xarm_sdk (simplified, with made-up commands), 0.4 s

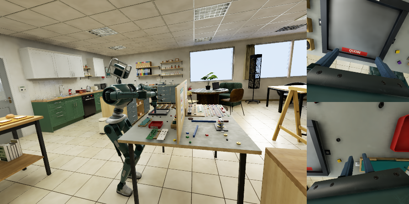R 381 107 92, 0 0 -100, 26 -97 0, 28. L 302 384 107, 0 0 -100, 2 -100 0, 110. Base. Camera 820 -1336 492, -29 94 -19, 96 29 -7
right.set_servo_cartesian([381.1, 107.2, 91.6, 179.9, -0.1, 14.8])
right.set_gripper_position(214)
left.set_servo_cartesian([301.8, 383.5, 106.9, -179.9, -0.1, 0.9])
left.set_gripper_position(850)
base.move(0.0, 0.0, 0.0)

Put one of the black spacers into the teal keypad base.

right.set_servo_cartesian([381.1, 107.3, 91.5, 179.9, -0.1, 14.8])
left.set_servo_cartesian([302.0, 383.6, 106.5, -180.0, 0.0, 1.0])
base.move(13.8, 29.6, 0.1)
